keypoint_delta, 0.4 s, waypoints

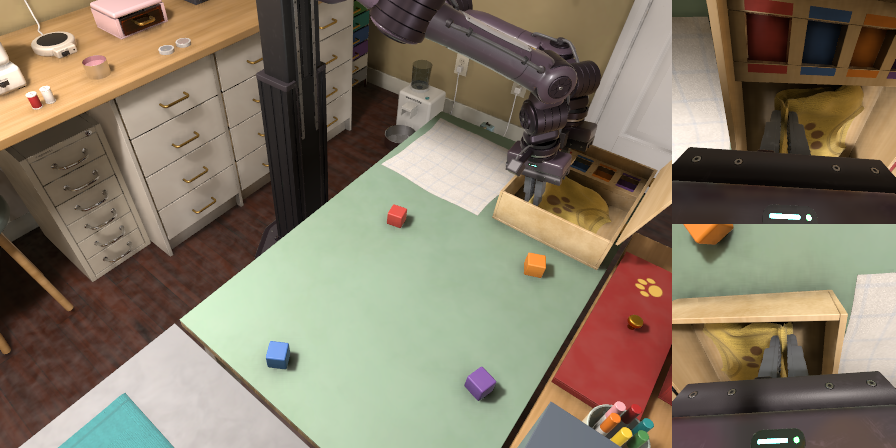R 414 697 750, 19 98 -2, -75 15 65, 7. L 488 696 837, 5 98 -18, 75 -15 -64, 8. Base. Camera 759, -1 72 70, 100 1 0

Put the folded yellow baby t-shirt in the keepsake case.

R499518502487503510493500504 L498519502488504510494500504 B500500500
